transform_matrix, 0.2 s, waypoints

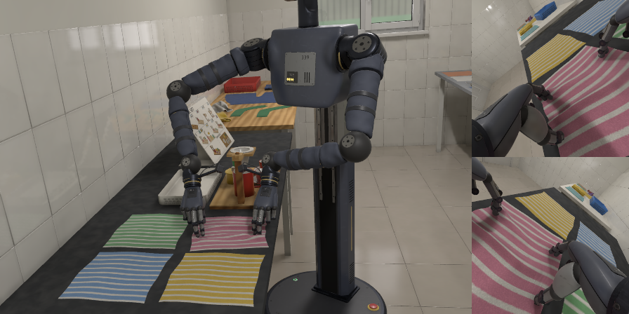R 511 -174 16, -2 9 -100, 80 60 4, 91, tips 15 -6 124, 24 99 126, 6 102 126, -9 40 66, -21 39 60. L 408 -1 16, 7 -7 -100, -91 -42 -4, 74, tips 15 -5 124, 23 -89 125, 6 -98 125, -10 -40 66, -22 -39 59. Base. Camera 1483 842 706, -72 -62 -31, -63 77 -8
right matrix: -0.597 0.802 -0.018 0.511 0.798 0.595 0.094 -0.174 0.086 0.042 -0.995 0.016; gripper: 0.091; thumb: 0.015 -0.006 0.124; index: 0.024 0.099 0.126; middle: 0.006 0.102 0.126; ring: -0.009 0.040 0.066; little: -0.021 0.039 0.060
left matrix: 0.416 -0.906 0.071 0.408 -0.905 -0.421 -0.067 -0.001 0.091 -0.036 -0.995 0.016; gripper: 0.074; thumb: 0.015 -0.005 0.124; index: 0.023 -0.089 0.125; middle: 0.006 -0.098 0.125; ring: -0.010 -0.040 0.066; little: -0.022 -0.039 0.059
base: 0.000 0.000 0.000

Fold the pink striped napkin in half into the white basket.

right matrix: -0.597 0.802 -0.017 0.509 0.798 0.595 0.094 -0.176 0.085 0.043 -0.995 0.015; gripper: 0.083; thumb: 0.015 0.003 0.126; index: 0.023 0.096 0.126; middle: 0.006 0.099 0.126; ring: -0.010 0.040 0.064; little: -0.021 0.039 0.058
left matrix: 0.416 -0.907 0.070 0.405 -0.905 -0.421 -0.068 -0.002 0.091 -0.035 -0.995 0.015; gripper: 0.064; thumb: 0.015 -0.013 0.124; index: 0.023 -0.084 0.125; middle: 0.006 -0.096 0.125; ring: -0.010 -0.040 0.064; little: -0.021 -0.039 0.058
